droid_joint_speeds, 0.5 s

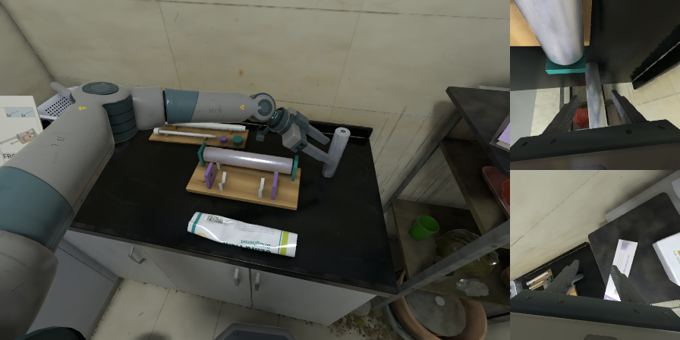R joints 135 64 -114 76 113 -86 51, 648 -528 1193, 38 23 -89, -55 -72 -42, 78. L joints 83 18 -99 84 -63 28 -40, 663 -164 875, 7 -82 -57, 100 8 0, 80. Torso joints 642. Base. Head 6 49. Camera 134 5 1365, 66 7 -75, 10 -100 0

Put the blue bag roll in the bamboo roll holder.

[0.00, 0.00, 0.00, 0.00, 0.00, 0.00, 0.00, 0.39, -0.05, -0.11, -0.02, -0.11, -0.03, -0.04, 0.00, 0.38, 0.000, 0.000, 0.000, 0.000, 0.00, 0.00]
